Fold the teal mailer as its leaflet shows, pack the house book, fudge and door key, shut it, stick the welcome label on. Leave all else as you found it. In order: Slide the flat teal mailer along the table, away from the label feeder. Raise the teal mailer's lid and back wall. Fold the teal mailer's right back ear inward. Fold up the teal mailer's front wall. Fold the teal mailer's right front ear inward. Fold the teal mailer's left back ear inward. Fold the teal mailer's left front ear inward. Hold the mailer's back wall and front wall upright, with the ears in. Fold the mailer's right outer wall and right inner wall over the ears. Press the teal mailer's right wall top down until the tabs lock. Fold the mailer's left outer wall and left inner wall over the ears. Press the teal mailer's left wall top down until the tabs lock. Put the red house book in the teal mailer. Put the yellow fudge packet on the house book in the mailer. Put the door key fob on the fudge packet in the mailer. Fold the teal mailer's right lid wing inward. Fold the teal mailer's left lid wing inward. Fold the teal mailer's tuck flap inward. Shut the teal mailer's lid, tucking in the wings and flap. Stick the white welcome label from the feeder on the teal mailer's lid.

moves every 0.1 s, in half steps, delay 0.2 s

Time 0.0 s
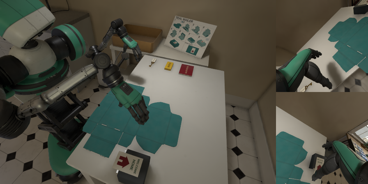C543 R495611343500600500585500448096t515488623i521606624m504606625r487607622l472604602e402589316 L488629471501600500415500553096t515512623i521394624m504394625r487393622l472396602e418642510

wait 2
R500500503503500500500
R499504507508500499500
R498506512514500499500e495502493
R496508517521500500500e491500489
R496508523527502499500e489500488
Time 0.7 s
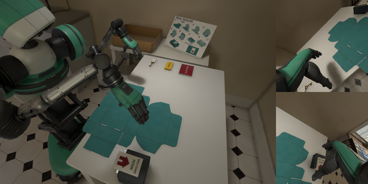C543 R495612344500600504585502448096t515488623i521606624m504606625r487607622l472604602e402589315 L488629471501600500415500553096t515512623i521394624m504394625r487393622l472396602e417642510

R496508530533502499500e488502487
R494508535540504499500e486504486
R492504538547506500500e481506482
R490500543554508501500e483508480
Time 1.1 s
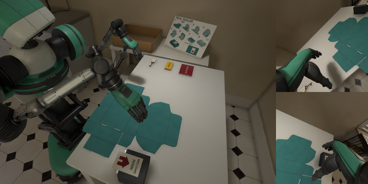C543 R494613350501597524585512448096t515488623i521606624m504606625r487607622l472604602e400589313 L488629471501600500415500553096t515512623i521394624m504394625r487393622l472396602e418642510

R487492547558510502500e480508478
R486482548564512504500e477506478
R485470545570516507500e472506477
R482460543578520510500e471508476
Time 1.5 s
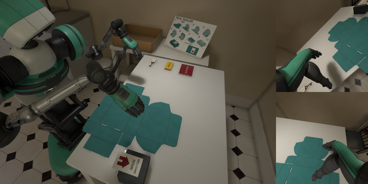C543 R492612360502581558581532452096t515488623i521606624m504606625r487607622l472604602e396591309 L488629471500600500415500553096t515512623i521394624m504394625r487393622l472396602e418642510

R482450537582522514500e469510474
R485440527587524518500e465510473
R488428514590526523500e462510473
R491418498595530527500e464510475
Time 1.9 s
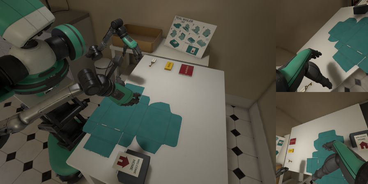C543 R489602370508540591571562467096t515488623i521606624m504606625r487607622l472604602e391592305 L488629471501600500415500553096t515512623i521394624m504394625r487393622l472396602e417642510

R495412481598532533500e461510475
R501412462603532537500e458510475
R506416440606532542500e457510477
R510426420608534546500e456510478
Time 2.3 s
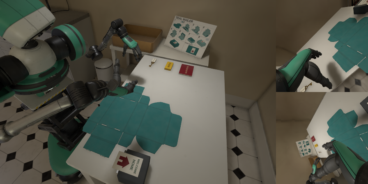C543 R488583368528479594552586504096t515488623i521606624m504606625r487607622l472604602e383594299 L488629471501600500415500553096t515512623i521394624m504394625r487393622l472396602e418642510

R511438402608532549500e453510479
R511456387609532550500e451510480
R512476374612530553500e450510482
R510494367614530554500e450508484
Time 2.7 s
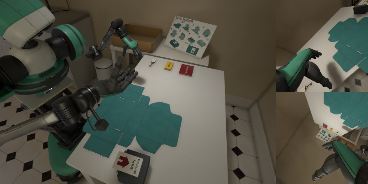C543 R492567350561438549531576558096t515488623i521606624m504606625r487607622l472604602e374595295 L488629471501600500415500553096t515512623i521394624m504394625r487393622l472396602e418642510

R504520368614528554500e452510486
R497540370611528554500e451508487
R490560374610528553500e451508490
R479572375607530550500
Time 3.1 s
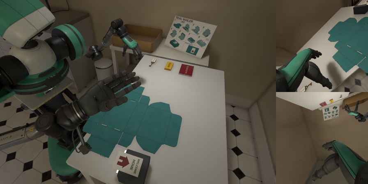C543 R495569320587454486527523593096t515488623i521606624m504606625r487607622l472604602e364596292 L488629471501600500415500553096t515512623i521394624m504394625r487393622l472396602e418642510

R467588368604536548500
R449600350596546547500e443512494
R426610336587554549500e440514497
R403616335577556552500e438514500
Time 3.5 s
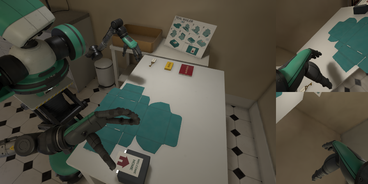C543 R490587292586512450550468580096t515488623i521606624m504606625r487607622l472604602e354597290 L488629471501600500415500553096t515512623i521394624m504394625r487393622l472396602e417642510

R383610350570552551500e441508502
R370602378561546549500e442506504
R367590407556540545500e446500505
R369576435552534541500e451498506
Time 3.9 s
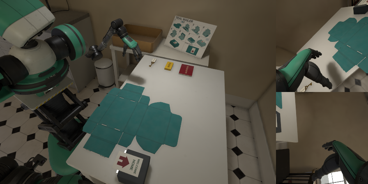C543 R468612260551566445586462534096t515488623i521606624m504606625r487607622l472604602e342600289 L488629471501600500415500553096t515512623i521394624m504394625r487393622l472396602e417642510

R375560455549526538500e454496508 L500498500
R383546475545520533500e458498509
R394532487539516528500
R406524494535512524500
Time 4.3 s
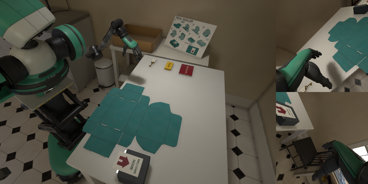C543 R440628249518593467598482503096t515488623i521606624m504606625r487607622l472604602e331600291 L488629471501600500415500553096t515512623i521394624m504394625r487393622l472396602e418642510

R419514500530510520500
R434508504527506518500
R445502506522504514500
R459500505516502509500
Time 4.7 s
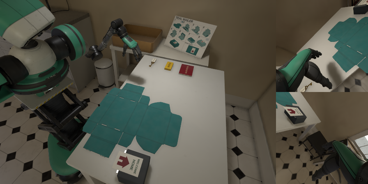C543 R421633249501599489600498492096t515488623i521606624m504606625r487607622l472604602e323598293 L488629471501600500415500553096t515512623i521394624m504394625r487393622l472396602e418642510

R471500504510502506500
R483500504506502505500
hold
hold
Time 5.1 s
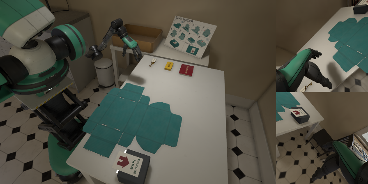C543 R413633250495600500599505491096t515488623i521606624m504606625r487607622l472604602e320596294 L488629471501600500415500553096t515512623i521394624m504394625r487393622l472396602e418642510

hold
L505500457498508499500e505474519
L511500412498516499500e524460528
L514500387498520499500e544456522
L516500385497520497500e558458512
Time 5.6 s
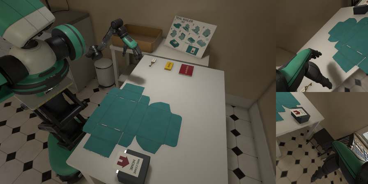C543 R412633250495600500599505490096t515488623i521606624m504606625r487607622l472604602e320596293 L489629469501600500416501555096t515512623i521394624m504394625r487393622l472396602e418640511

L514500384497520497500e563450509
L513502385497520497500
L514498384495520496500
L514500387495520496500
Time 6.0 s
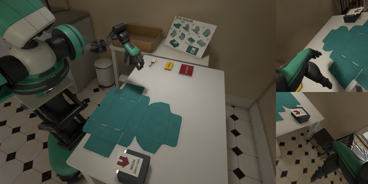C543 R413633250494600500599506490096t515488623i521606624m504606625r487607622l472604602e320597293 L491630445501600499425501566096t515512623i521394624m504394625r487393622l472396602e429630515

L512500395497518497500
L512500405496516499500
L511498415496516499500e547320487
L513498417495514496500e538314461
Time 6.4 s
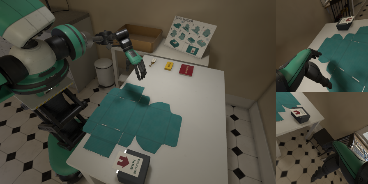C543 R413633250495600500599505490096t515488623i521606624m504606625r487607622l472604602e320596294 L493630423502600498435503576096t515512623i521394624m504394625r487393622l472396602e444611515

L511498412495514496500e538346436
L511500402496516499500e542382415
L515500392496520499500
L513500385494522498500
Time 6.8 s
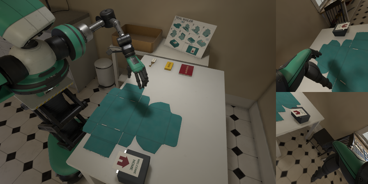C543 R412633250495600500599505490096t515488623i521606624m504606625r487607622l472604602e320596294 L495630406503600497443504582096t515512623i521394624m504394625r487393622l472396602e453576508

L512498383494520498500
L513500385494520498500
L514500384496520499500
L514500384496520499500
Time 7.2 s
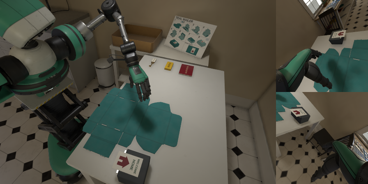C543 R413633250495600500599505490096t515488623i521606624m504606625r487607622l472604602e320597293 L498631384502600494455506589096t515512623i521394624m504394625r487393622l472396602e462561487

L513500385496520499500
L512500395494520498500
L510498407495518496500e523540426
L510498420497514497500e527566439
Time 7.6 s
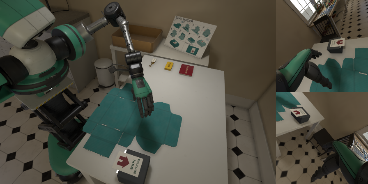C543 R413633250495600500599505490096t515488623i521606624m504606625r487607622l472604602e320597293 L501632361502600493468508595096t515512623i521394624m504394625r487393622l472396602e469562466

Re499502502 L508498447e521564466
R500500500 L507502480497502500500
hold
hold
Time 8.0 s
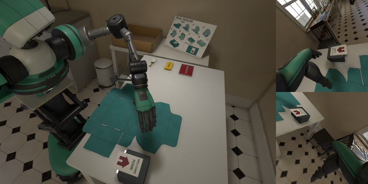C543 R412634250494600500599506490096t515488623i521606624m504606625r487607622l472604602e320597294 L502632344502600491478509597096t515512623i521394624m504394625r487393622l472396602e474573453

hold
hold
B499501501
B495506505
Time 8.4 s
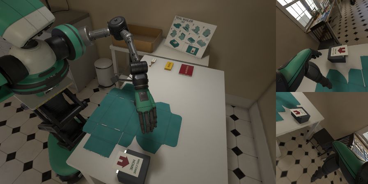C543 R412633250495600500599505490096t515488623i521606624m504606625r487607622l472604602e321597294 L502632344502599490478510597096t515512623i521394624m504394625r487393622l472396602e475574453

B488514512
B480522519
B473529525
B468535531
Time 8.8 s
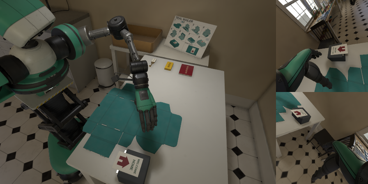C543 R415634253495600501600505492096t515488623i521606624m504606625r487607622l472604602e322597296 L503632348502600490477510597096t515512623i521394624m504394625r487393622l472396602e474574458

B463540535
B460543538
B459544539
B460543539
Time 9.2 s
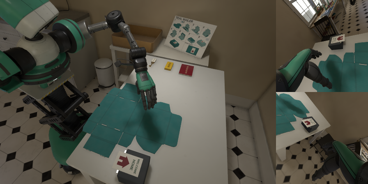C543 R424633277495600500600505500096t515488623i521606624m504606625r487607622l472604602e329597311 L505632379503599490469510594096t515512623i521394624m504394625r487393622l472396602e466574485

B461542538
B464539535
B468534530
B474528524
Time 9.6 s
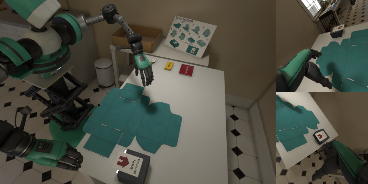C543 R434633309495600499599506511096t515488623i521606624m504606625r487607622l472604602e335597332 L503632419504599490459511590096t515512623i521394624m504394625r487393622l472396602e453574520

B481521518
B489513512
hold
hold
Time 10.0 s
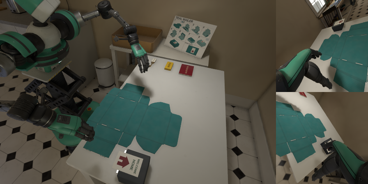C543 R438633331495600498598505518096t515488623i521606624m504606625r487607622l472604602e338597346 L499631446505599490452511587096t515512623i521394624m504394625r487393622l472396602e442574543

hold
hold
hold
hold
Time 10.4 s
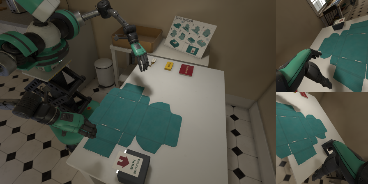C543 R440634332495600499598506519096t515488623i521606624m504606625r487607622l472604602e339597348 L499632448505599491451510587096t515512623i521394624m504394625r487393622l472396602e441574545

hold
hold
hold
hold
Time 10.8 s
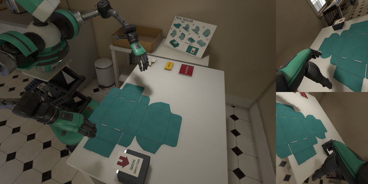C543 R439633333495600499598505519096t515488623i521606624m504606625r487607622l472604602e339597348 L499632448505599491451511587096t515512623i521394624m504394625r487393622l472396602e441574545

hold
R500508500e503510500 L500508500
R500524500e504528498 L501526498e506516500
R503546500500500503500e505546497 L501546498500500503500e510530501
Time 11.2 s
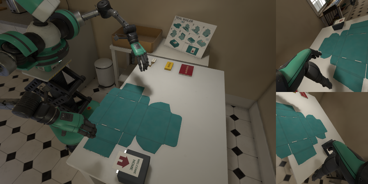C543 R439633333495600499598505519096t515488623i521606624m504606625r487607622l472604602e339597348 L499632448505599491451511587096t515512623i521394624m504394625r487393622l472396602e441574545

R503558500e504556495 L503558500e512540502
R503560500e501556496 L504562501e513544503
R500554500e498550496 L500556500e512544505
R499546502e498544496 L497548500e512542505
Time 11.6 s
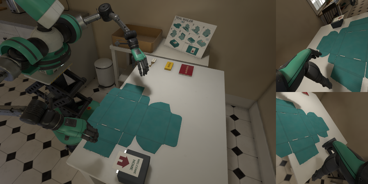C543 R440644333493600499598507519096t515488623i521606624m504606625r487607622l472604602e340605347 L499642448503600491451510587096t515512623i521394624m504394625r487393622l472396602e443580545

R497542500e497536497 L497540500e510540506
R497532500e496528499 L499530502501500498500e509536508
R499512502500500497500e496516499 L497512500500500497500e504524508
R499496502e494502500 L497496500e497504503
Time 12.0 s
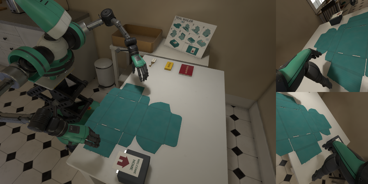C543 R440654333493600499598507519096t515488623i521606624m504606625r487607622l472604602e339614347 L499652448504599491451510587096t515512623i521394624m504394625r487393622l472396602e445588546

Le497498503
L497494500
hold
hold
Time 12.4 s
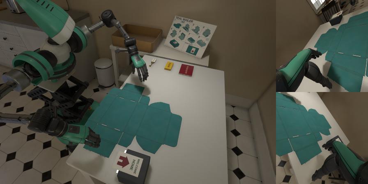C543 R440653333495600499598505519096t515488623i521606624m504606625r487607622l472604602e338615347 L499652448505599490451511587096t515512623i521394624m504394625r487393622l472396602e445591547

Rt504502501i500502499
Rt531521502i501510496m500507499r500502499
Rt555551491i503526485m500518496r499512496l498503498
Rt553578471i505533477m500531489r497520491l494509493
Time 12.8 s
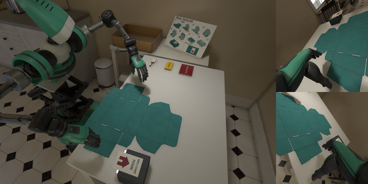C543 R440654333495600499598505519096t518489624i521606624m504607625r487607622l472604602e338615347 L499653448505599491451511587096t515512623i521394624m504394625r487393622l472396602e445591547

Rt518587455i505527478m500536480r496532480l490517485
Rt488566461i503517483m501523485r496524483l491516485
Ri501507492m501511491r498513488l494510489
Rt486513493i500503496m500505495r499504495
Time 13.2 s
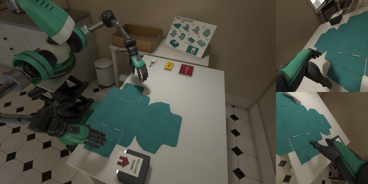C543 R440654333495600499598505519047t577580588i526639603m504645610r484636607l465615594e338615347 L499653448505599491451511587096t515512623i521394624m504394625r487393622l472396602e445591547

Rt491505498m500504496r500503496
Ri500501499 Lt504498501i500498499
Ri500501499r500501499 Lt530479502i501490496m500493499r500498499
Rt500501499i500501498 Lt555449491i503474485m500482496r499488496l498497498
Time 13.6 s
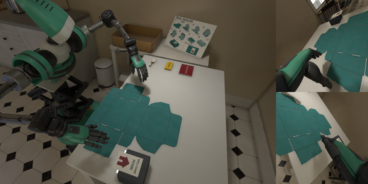C543 R440654333495600499598505519029t557603575i526641600m504652603r483644598l461620589e338616347 L499653448505599491451511587096t515512623i521394624m504394625r487393622l472396602e445591547

Rt500501499i500502497 Lt554423471i505467477m500469489r497480491l494491493
Lt519413454i505473478m500464480r496469480l490483485
Lt488434461i503483483m500477485r496476483l491484485
Ri501503496 Lt479464479i501493492m501489490r498487489l494490489
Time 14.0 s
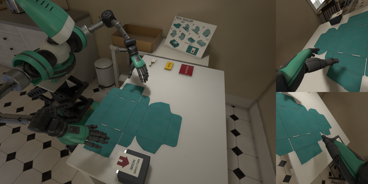C543 R440654333495600499598505519028t556604575i526640601m504653602r483645598l461620589e338616347 L499653448505599491451511587067t578449606i525367609m504367618r485377615l468391600e445591547

Lt489489494i500498498m501495496l497498497
Lt495501505i501507507m500513510r500506506l498498498
Lt491509512i502517514m500571520r503549521l501519512
Lt484515515i503520516m501606487r506594501l510561511
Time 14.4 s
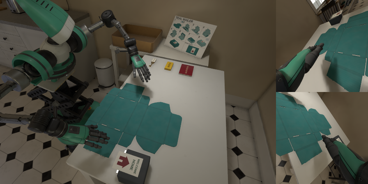C543 R440654333495600499598505519027t555604574i527640601m504653602r483645598l461620589e338616347 L499653448505599491451511587031t561400577i526359600m505349604r483358601l461381590e445591547

Lt476517511i502522513m501586449r507592453l516580479
Lt480512506i501514507m501537442r504550438l513556453
Lt490508502i500509504m500505469l509520458
Lt497503500i499504502l503501483
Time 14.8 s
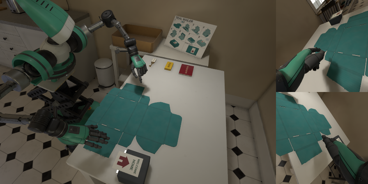C543 R440654333495600499598505519027t555604574i527640601m504653602r483645598l461620589e338616347 L499653448505599491451511587000t539416593i529384619m505460583r490462583l473458587e445591547

Lt501502501m500500497r500499497l501499495
Lt500501501l500500498
L503498505500500497500t500501500l500500498
L511496515500500494500l500500498
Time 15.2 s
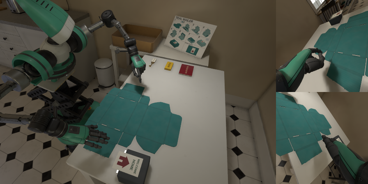C543 R440654333495600499598505519027t555604574i527640601m504653602r483645598l461620589e338616347 L499653448505599491451511587000t533421594i529390621m505460564r490462559l478463557e445591547

L519496527501498490500
L527494536500496487500l500499499
L534492547500496482500
L539488559501496477500e485510542
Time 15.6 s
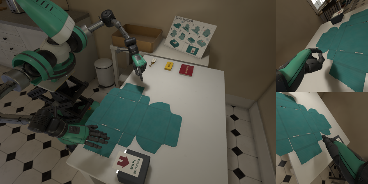C543 R440654333495600499598505519027t555604574i527640601m504653602r483645598l461620589e338616347 L502652452510599491451513586000t533422594i529390621m505460564r490462559l478463555e445591549

L543488570501496474500e480512551
L544486579500496472500e474510556
L543482586501498467500e470510558
L539486590503498466500
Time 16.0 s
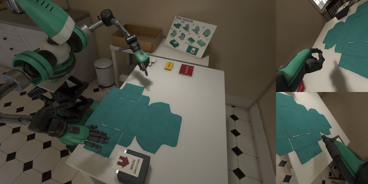C543 R440654333495600499598505519027t555604574i527640601m504653602r483645598l461620589e338616347 L511650464526596491451521585000t533422594i529390621m505460564r490462559l478463554e442592557

L534482594502500463500
L523486597498500465500
L508492593485494480500e448526566
L491502579469484503500e447514554
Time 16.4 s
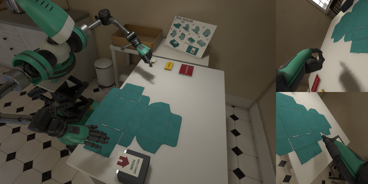C543 R440654333495600499598505519027t555604574i527640601m504653602r483645598l461620589e338615347 L519646482549587492458531585000t533422594i529390621m505460564r490462559l478463554e434595570

L480506559454478521500e451508543
L471510546445478532500e452510538
L469510540438478534500e454518537
L467508533434478536500e456524534
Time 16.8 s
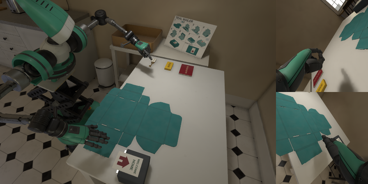C543 R439654333495600499598505519027t555604574i527640601m504653602r483645598l461620589e338616347 L517646497547585477447548570000t533422594i529390621m505460564r490462559l478463554e424599582

L462506523428480539500e459530531
L458502512427480543500e461536530
Re500502500 L461508506438480552500e464544524
Re500504500 L456528500452482564500e470558520
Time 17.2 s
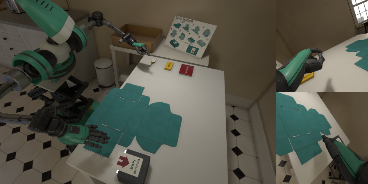C543 R440654333495600499598505519027t555604574i527640601m504653602r483645598l461620589e338615347 L509647502532576443425557534000t533422594i529390621m505460564r490462559l478463554e414604589

L455540491463492566500e478572513
L472534492479502547500e489584504
Re500498500 L503522500495506522500e505588494
L526520501506510502500e516590484
